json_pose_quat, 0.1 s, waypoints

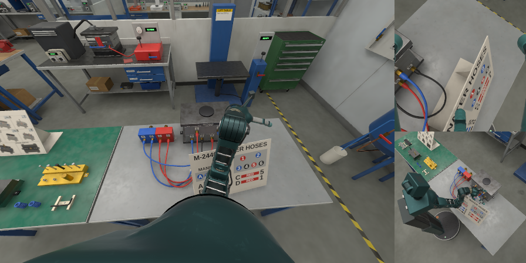R 522 -108 378, 48 -51 -71, -85 -48 -22, 148, tips 0 -85 153, 73 42 153, -73 42 153. Base. Camera 105 17 800, 61 14 -78, 22 -98 0
{"arm": {"position": [0.522, -0.108, 0.378], "rotation": [0.092, 0.778, -0.501, 0.367], "gripper": 0.148, "thumb": [0.000, -0.085, 0.153], "index": [0.073, 0.042, 0.153], "middle": [-0.073, 0.042, 0.153]}, "base": [0.000, 0.000, 0.000]}

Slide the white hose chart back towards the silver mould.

{"arm": {"position": [0.502, -0.164, 0.364], "rotation": [0.046, 0.765, -0.540, 0.349]}}
